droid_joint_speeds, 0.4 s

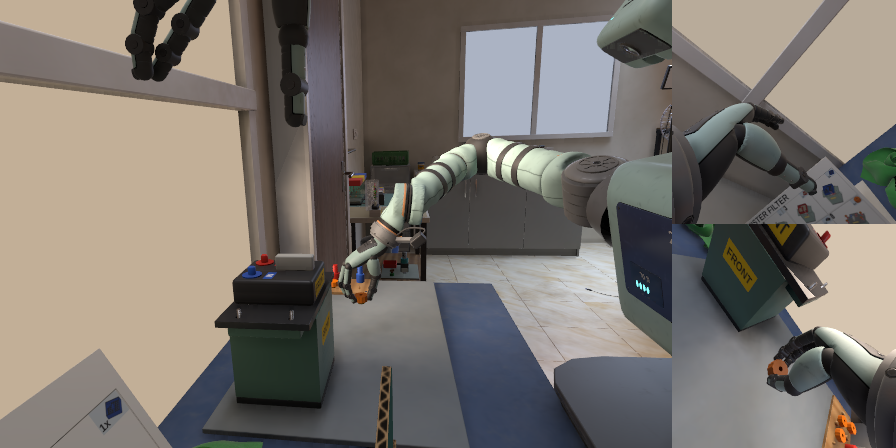R joints 87 88 -82 126 75 -59 75, 501 -249 100, 0 0 -100, 97 23 0, 17, tips 13 24 104, 20 54 105, 5 55 105. L joints 145 86 -94 108 -120 84 -149, 537 239 445, 34 0 -94, -94 0 -34, 81, tips 13 10 103, 18 -89 104, 3 -90 105. Torso joints 181. Base. Camera 426 501 413, 15 -96 -22, -99 -15 -4

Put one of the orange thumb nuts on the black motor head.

[0.47, -0.19, 0.24, -0.47, 1.07, -0.27, -0.88, 0.97, 0.000, 0.000, 0.000, 0.000, 0.000, 0.000, 0.000, 0.000, 0.000, 0.00, 0.00, 0.00, 0.00, 0.00, 0.00, 0.00, 0.00, 0.000, 0.000, 0.000, 0.000, 0.000, 0.000, 0.000, 0.000, 0.000, 0.000, 0.000, 0.000, 0.000]
